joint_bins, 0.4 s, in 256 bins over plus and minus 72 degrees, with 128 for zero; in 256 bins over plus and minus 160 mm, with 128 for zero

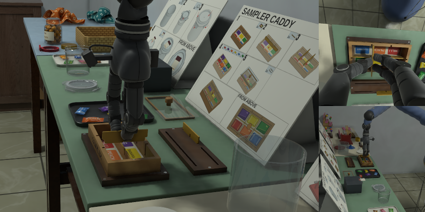R joints 112 44 -117 114 -70 12 50, 695 -235 72, -3 7 -100, -31 95 7, 0, tips 0 -9 176, 15 11 177, -15 11 177. Torso joints 599. Camera 735 -1021 390, 2 95 -32, 100 0 6

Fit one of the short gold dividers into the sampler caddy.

127 128 128 128 128 125 128 0 128 128 128 128 128 128 128 128 128 128
